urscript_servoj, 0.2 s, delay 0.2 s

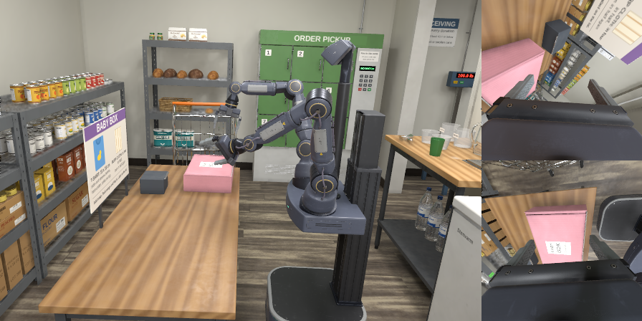R joints 26 16 31 77 -21 78 -88, 504 -298 241, 20 14 -97, -98 -1 -21, 110. L joints -5 12 5 120 -28 -15 -59, 544 98 219, 83 -43 -36, 50 30 81, 110. Torso joints 417. Base. Camera 382 1615 666, 2 -95 -30, -100 -3 4
servoj([0.4550, 0.2856, 0.5403, 1.3515, -0.3693, 1.3533, -1.5308]) # right
rq_move(1) # right
servoj([-0.0871, 0.2132, 0.0940, 2.0958, -0.4851, -0.2589, -1.0286]) # left
rq_move(0) # left
set_torso([0.417])
set_base([0.000, 0.000, 0.0000])

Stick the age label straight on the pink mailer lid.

servoj([0.4598, 0.2841, 0.5393, 1.3478, -0.3623, 1.3561, -1.5363]) # right
servoj([-0.0880, 0.2136, 0.0931, 2.0954, -0.4838, -0.2586, -1.0297]) # left
